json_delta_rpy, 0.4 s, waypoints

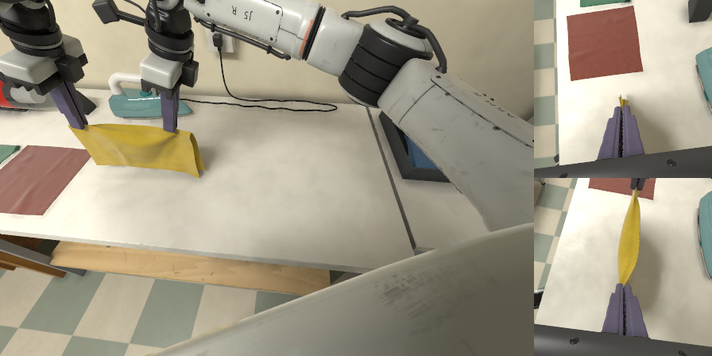R 572 74 173, 13 33 -93, 93 -36 1, 2. L 649 279 172, 12 30 -95, 93 -36 0, 2. Base. Head -17 52. Camera 142 -22 467, 58 -18 -79, -30 -95 0

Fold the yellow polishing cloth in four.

{"right": {"position": {"x": -30.5, "y": -89.2, "z": -1.2}, "rotation": {"roll": -4.5, "pitch": 2.0, "yaw": -0.2}, "grip": 0.00}, "left": {"position": {"x": -30.8, "y": -89.7, "z": -0.2}, "rotation": {"roll": -4.7, "pitch": 1.9, "yaw": -0.1}, "grip": 0.01}, "head": {"pan": -0.2, "tilt": 0.0}}
